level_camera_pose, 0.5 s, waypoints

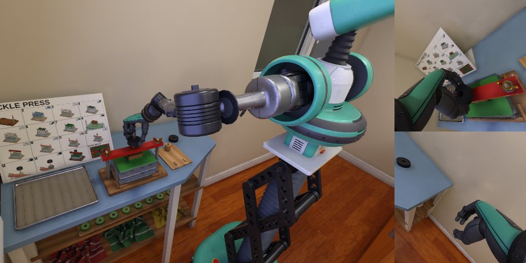R 339 565 1194, 0 100 -1, -77 0 64, 18, tips 15 30 125, 24 63 125, 6 63 126, -10 40 66, -21 39 60. L -176 528 743, -14 97 -18, 81 0 -58, 48, tips 14 -15 124, 24 -78 125, 7 -78 125, -10 -42 56, -22 -41 51. Base. Camera 718, 8 52 85, 99 -15 0
R585641548500600499423500564018t500500500i500500500m500500500r500500500l500500500 L456632436486597482581500442048t500500500i500500500m500500500r500500500l500500500 B500500500

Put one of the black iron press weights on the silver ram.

Rt500499500m500501500 L456632436486597481581500442064t501508500i499492500m500492500r500501504l500501503
